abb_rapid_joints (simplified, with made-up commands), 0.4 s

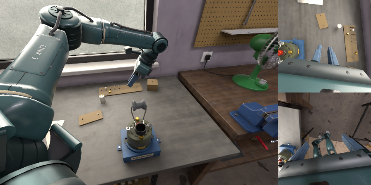R joints 109 65 -84 122 -71 105 -98, 351 -262 284, 1 0 -100, -37 -93 0, 110. L joints 116 37 -126 81 101 -104 -25, 480 347 211, -27 44 -85, 86 52 -1, 21. Torso joints 433. Base. Camera 101 48 524, 66 44 -61, 55 -83 0
T_ROB_R: MoveAbsJ [108.6,65.1,-83.6,122.2,-70.8,104.9,-97.9], v10, fine, tool0;
T_ROB_R: g_MoveTo 110.0;
T_ROB_L: MoveAbsJ [115.6,37.5,-125.6,81.3,101.0,-103.9,-24.6], v10, fine, tool0;
T_ROB_L: g_MoveTo 21.1;
Set_torso [432.6];
Set_base [0.0,0.0,0.0];

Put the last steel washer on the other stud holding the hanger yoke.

T_ROB_R: MoveAbsJ [108.6,65.0,-83.6,122.1,-70.7,105.0,-97.9], v10, fine, tool0;
T_ROB_L: MoveAbsJ [112.5,44.4,-126.8,79.9,88.5,-93.1,-46.8], v300, fine, tool0;
Set_base [0.1,0.0,0.0];
